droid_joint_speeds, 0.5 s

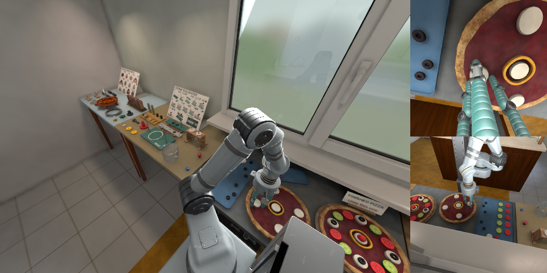R joints 31 89 29 123 -8 33 -102, 41 -348 41, 1 0 -100, -45 -89 -1, 46. Torso joints 736. Base. Camera -4 105 761, 51 -59 -63, -76 -65 0

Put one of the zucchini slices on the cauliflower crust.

[0.01, 0.00, -0.04, 0.01, -0.01, 0.03, -0.01, 0.62, 0.000, 0.000, 0.000, 0.000]
